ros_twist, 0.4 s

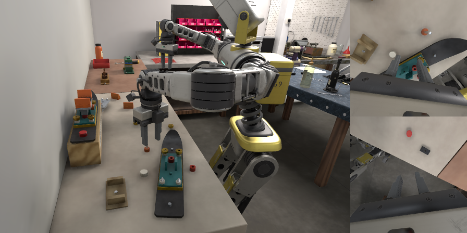R 336 -389 212, 0 0 -100, 81 -59 0, 34. L 374 211 102, 0 1 -100, -73 -68 0, 44. Base. Camera 319 908 514, -3 -91 -42, -100 1 3

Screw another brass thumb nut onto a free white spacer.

right_twist: {linear: {x: 0.000, y: 0.000, z: 0.000}, angular: {x: 0.00, y: 0.00, z: 0.00}}
right_gripper: {position: 0.034}
left_twist: {linear: {x: 0.085, y: -0.256, z: 0.001}, angular: {x: -0.01, y: 0.00, z: 1.25}}
left_gripper: {position: 0.044}
cmd_vel: {linear: {x: 0.000, y: 0.000}, angular: {z: 0.000}}
